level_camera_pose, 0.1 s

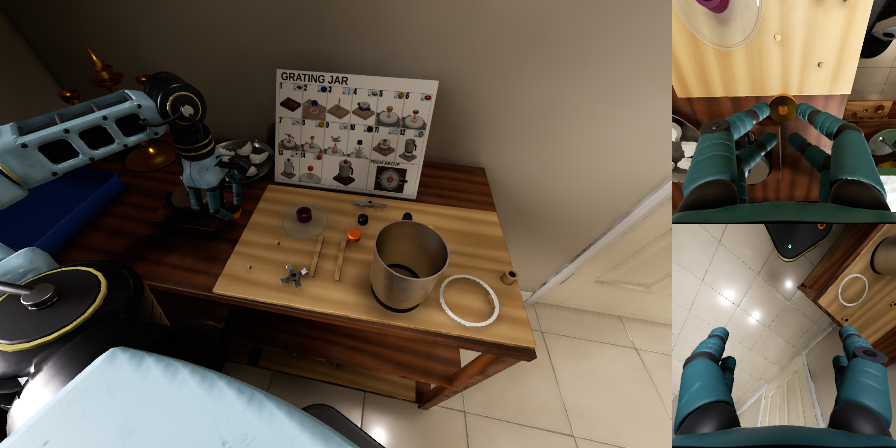R 421 147 23, 0 100 0, -48 0 88, 112, tips 19 -66 131, 19 66 131, -19 66 131, -19 -66 131. L -236 398 396, 1 100 -1, -21 -1 -98, 25, tips 19 19 131, 19 -22 131, -19 -15 130, -19 12 129. Base. Head 33 49. Camera 527, 0 75 66, 100 0 0
R605537256500600500452500588112t500500500i500500500m500500500r500500500 L441599349501600499479499402025t500500500i500500500m500500500r500500500 B500500500 E500500

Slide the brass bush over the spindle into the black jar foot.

L423594360500600500496500400011t500496499i500506499m500497501r500503501
